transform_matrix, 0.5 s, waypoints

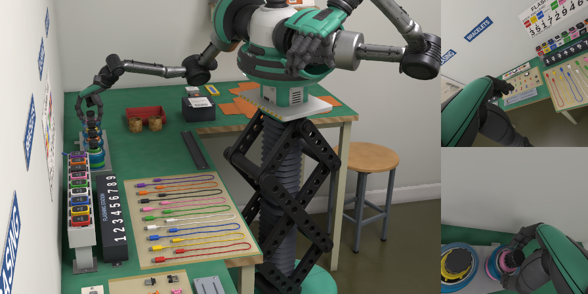R 502 -438 904, 0 0 -100, 70 -71 0, 51, tips 15 13 124, 24 80 125, 6 79 125, -10 42 57, -22 41 53. L 235 476 1279, 0 0 -100, -100 0 0, 96, tips 15 12 123, 21 -106 124, 4 -106 125, -13 -107 122, -28 -104 102. Base. Camera 1032 1515 1634, -44 -81 -39, -88 48 0
right matrix: 0.711 0.703 -0.002 0.502 0.703 -0.711 0.003 -0.438 0.001 -0.004 -1.000 0.904; gripper: 0.051; thumb: 0.015 0.013 0.124; index: 0.024 0.080 0.125; middle: 0.006 0.079 0.125; ring: -0.010 0.042 0.057; little: -0.022 0.041 0.053
left matrix: 0.001 -1.000 -0.001 0.235 -1.000 -0.001 -0.001 0.476 0.001 0.001 -1.000 1.279; gripper: 0.096; thumb: 0.015 0.012 0.123; index: 0.021 -0.106 0.124; middle: 0.004 -0.106 0.125; ring: -0.013 -0.107 0.122; little: -0.028 -0.104 0.102
base: 0.000 0.000 0.000

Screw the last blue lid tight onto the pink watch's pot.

right matrix: 0.998 -0.066 -0.010 0.503 -0.066 -0.998 0.001 -0.438 -0.010 0.000 -1.000 0.903; gripper: 0.037; thumb: 0.017 0.042 0.118; index: 0.022 0.064 0.123; middle: 0.006 0.066 0.122; little: -0.022 0.041 0.051
left matrix: 0.001 -1.000 0.000 0.235 -1.000 -0.001 0.000 0.476 0.000 0.000 -1.000 1.279
